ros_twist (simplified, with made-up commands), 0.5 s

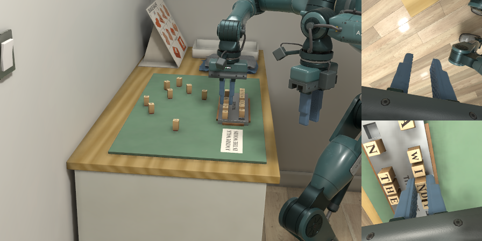R 257 -393 48, 0 0 -100, 67 -74 0, 15. L 414 6 149, 0 1 -100, -100 1 0, 27. Base. Camera 1353 629 562, -62 -69 -36, -75 66 2

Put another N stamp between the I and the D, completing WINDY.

right_twist: {linear: {x: 0.000, y: 0.000, z: -0.018}, angular: {x: 0.00, y: 0.00, z: 0.00}}
right_gripper: {position: 0.011}
left_twist: {linear: {x: 0.000, y: 0.000, z: 0.000}, angular: {x: 0.00, y: 0.00, z: 0.00}}
left_gripper: {position: 0.027}
cmd_vel: {linear: {x: 0.000, y: 0.000}, angular: {z: 0.000}}
